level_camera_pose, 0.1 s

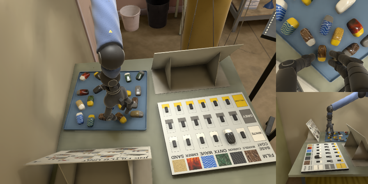R -138 831 523, 0 100 1, 74 -1 67, 40, tips 0 -32 177, 15 31 178, -15 30 178. Base. Camera 886, -5 79 61, 100 6 0
R465708381500600501574499567040t500500500i500500500m500500500 B500500500

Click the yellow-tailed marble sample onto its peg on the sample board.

R465709381500600501574499567040t500501500m500501500
